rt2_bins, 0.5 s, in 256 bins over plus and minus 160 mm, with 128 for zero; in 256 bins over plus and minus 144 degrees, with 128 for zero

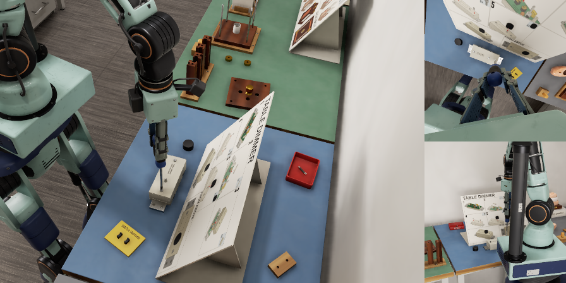R 388 31 1071, 0 -1 -100, 75 -66 0, 31. Base. Camera 710 -442 1750, -25 61 -76, 89 46 7

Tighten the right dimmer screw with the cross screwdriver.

0 129 127 128 128 128 153 255 128 128 128
